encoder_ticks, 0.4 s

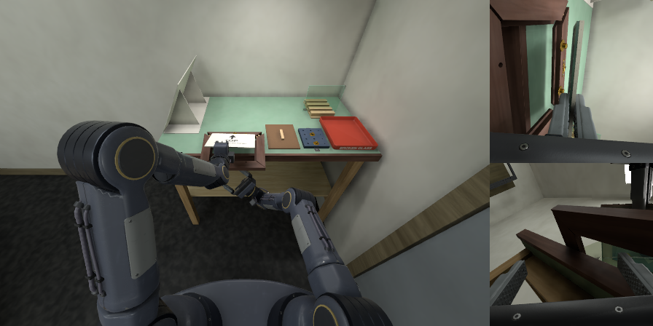R joints 2 104 1 43 -71 -98 -41, 610 72 786, 24 77 60, 22 -64 74, 110. L joints -32 39 -16 112 26 -41 66, 622 78 961, 96 -6 -29, 29 -1 96, 6. Torso joints 436. Base. Head 0 46. Camera 55 0 1451, 69 0 -72, 0 -100 0
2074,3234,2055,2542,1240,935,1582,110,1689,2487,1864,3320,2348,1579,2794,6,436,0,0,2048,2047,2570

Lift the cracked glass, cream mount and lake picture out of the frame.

2085,3118,2033,2822,1292,963,1310,110,1722,2251,1828,3347,2297,1952,2718,0,436,0,0,2048,2049,2570
